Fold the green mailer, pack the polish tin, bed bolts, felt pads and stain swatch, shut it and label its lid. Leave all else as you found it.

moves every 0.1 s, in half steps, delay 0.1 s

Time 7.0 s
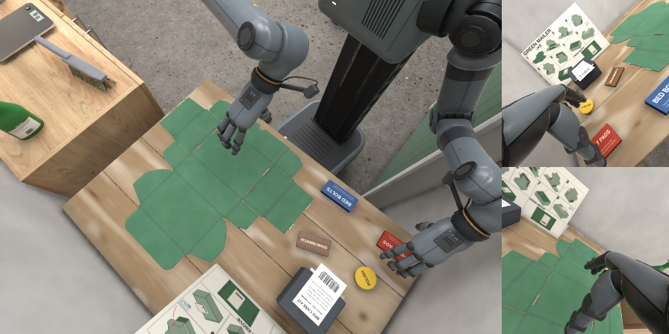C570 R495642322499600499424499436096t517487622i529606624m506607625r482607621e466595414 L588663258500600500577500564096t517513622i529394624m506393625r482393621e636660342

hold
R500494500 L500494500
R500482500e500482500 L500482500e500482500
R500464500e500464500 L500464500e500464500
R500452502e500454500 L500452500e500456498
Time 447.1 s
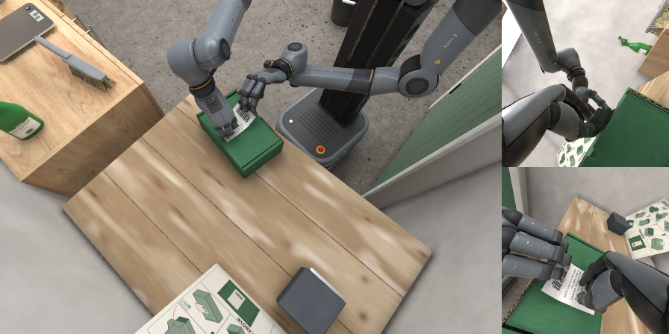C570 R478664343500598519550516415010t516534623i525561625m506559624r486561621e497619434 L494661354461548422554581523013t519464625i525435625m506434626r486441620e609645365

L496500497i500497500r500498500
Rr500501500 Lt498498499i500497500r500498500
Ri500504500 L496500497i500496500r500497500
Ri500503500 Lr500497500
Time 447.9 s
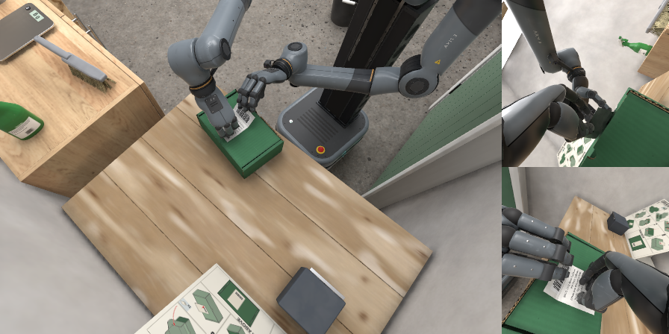C570 R478664343500598519550517415011t516534623i525563625m506560624r486561621e497619435 L494661354461548421554581523017t517462624i526428625m506430626r486435620e609645365

Ri500499500 L498502500i500498500m500498499r500496501
R497520504m500512504 L500506502r500496501
R497520504i500499500 L504508503i500498500m500498499r500496501
Ri500499500r500501500 L506508503m500497500r500497500
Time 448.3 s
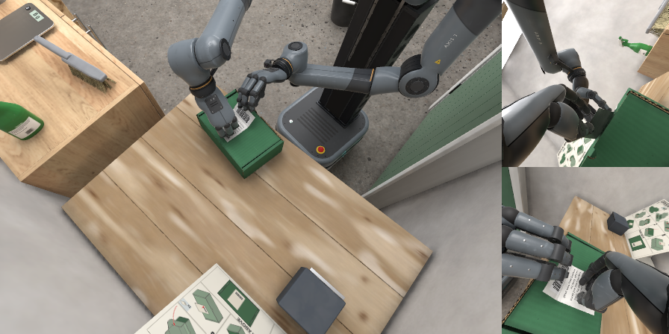C570 R478664343500598519550516415011t516534623i525562625m506559624r486560621e497619435 L494661355461548422554581523018t517462624i526427625m506428625r485431621e609645366

Ri500498500 L506508503m500498500r500497500
Rm500512505 L505506505r500497500
Ri500498500 L505504505
L505502505r500498500
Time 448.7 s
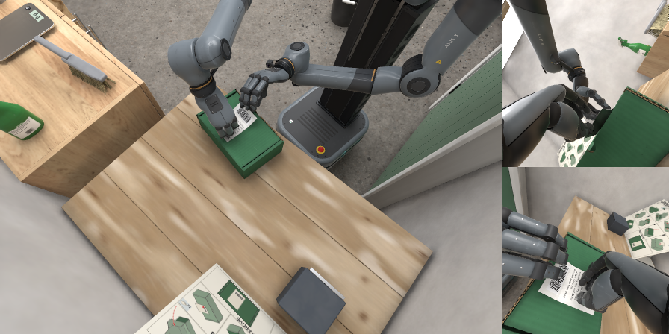C570 R478664343500598519550516415010t516534623i525561625m506560624r486560621e497619435 L496662356461548422554581523020t517462624i526426625m506426625r485427621e611646366

L505502505
L505502505
Ri500499499 L504502503
hold
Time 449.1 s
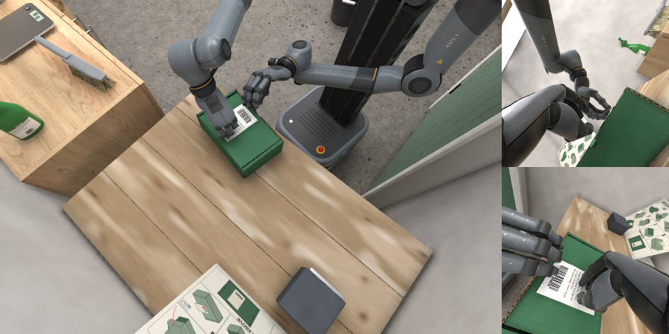C570 R478664343500598519550516415010t516534623i525560625m506560624r486560621e497619435 L498662357461548422554581523020t517462624i526426625m506426625r485425621e612646366

Rm500513505
R497520504i500501500 L498502498
hold
L507504505t500497500i499506500m500506500r500505500
Rm500513506 L527510522502500500500
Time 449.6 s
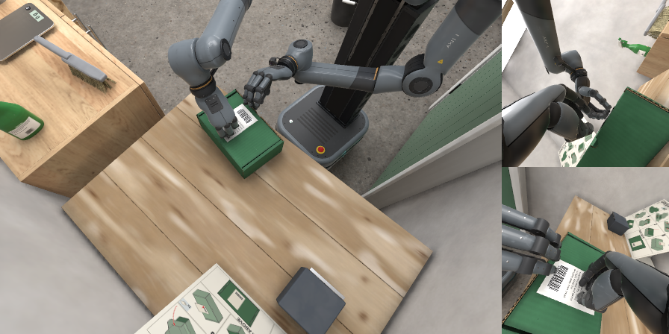C570 R478664343500598519550516415010t516533623i525560624m506560624r486560621e497619435 L499662358461548422554581523019t517462624i526427625m506427625r485426621e613646367

L536518527506504503500t500497500i499506500m500506500r500505500
L532526519515512510500t500497500i499506500m500506500r500505500
L521532507522518515500i499506500m500506500r500505500
Rm500513506r500499500 L512534500526520516500i499506500m500506500r500505500
